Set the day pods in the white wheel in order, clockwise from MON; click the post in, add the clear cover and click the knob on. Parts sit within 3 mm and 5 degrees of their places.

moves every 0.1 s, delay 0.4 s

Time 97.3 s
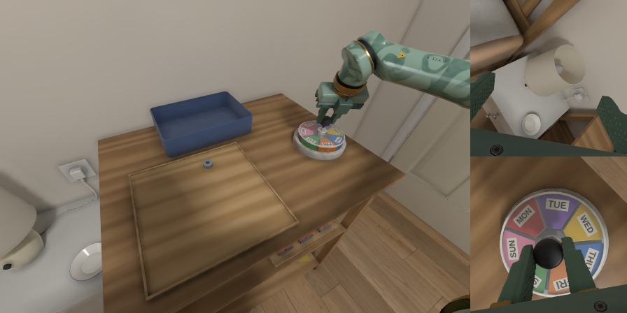C543 R568583379504594535600499491029e612535304 L365515242445566551529458586110e402504145 E475543

R500502500
R500504500499500501500
R500505499
R500505499499500501500
R500506500
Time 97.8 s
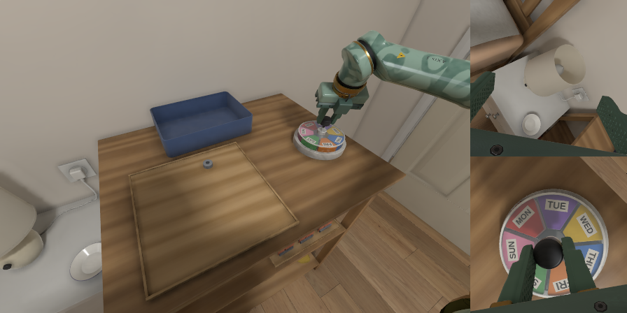C543 R568583380504594535600499491029e612535304 L365515242445566551529458586110e402504145 E475543

R500505500
R500505500
R500506499
R500508500
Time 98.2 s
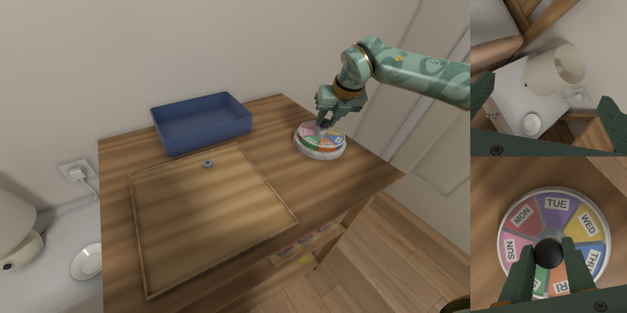C543 R568586380502594534600501491029e612536305 L365515242445566551529458586110e402504145 E475543

R500506500
R500507500
R500509500
R500512500
